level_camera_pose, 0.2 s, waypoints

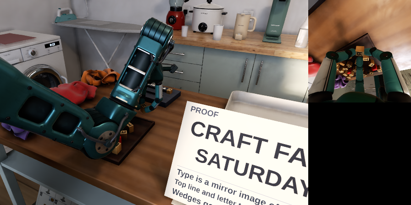R -32 333 602, -16 99 0, 3 1 -100, 18, tips 0 -19 152, 18 10 152, -11 6 150. Base. Camera 406, 1 47 88, 100 -2 0
R492583401484599500503501400018t500500500i500500500m500500500 B500500500

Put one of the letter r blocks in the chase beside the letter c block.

R496580408506600502528501404003t500505498i494496497
